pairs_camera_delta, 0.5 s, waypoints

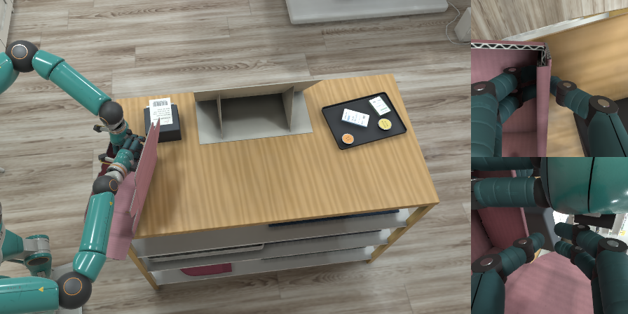R -321 -45 1461, 25 -57 78, 11 -78 -61, 10, tips 0 -14 146, 12 13 146, -12 13 147. L -386 -36 1541, -4 42 91, 18 -89 41, 5, tips 0 4 144, 12 -18 146, -12 -18 146. Base. Camera 2203, 1 -47 -88

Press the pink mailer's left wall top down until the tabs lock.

R: position x=+6 y=-18 z=+24 rotation rx=+0.1 ry=+0.0 rz=+0.3 grip=-1 thumb thumb_x=+0 thumb_y=+0 thumb_z=+0 index index_x=+0 index_y=+0 index_z=+0 middle middle_x=+0 middle_y=+0 middle_z=+0 | L: position x=+0 y=+0 z=+0 grip=-5 thumb thumb_x=+0 thumb_y=-6 thumb_z=-3 index index_x=+0 index_y=+7 index_z=-2 middle middle_x=+0 middle_y=+8 middle_z=-3 | base forward=+0 left=+0 turn_left=+0.0
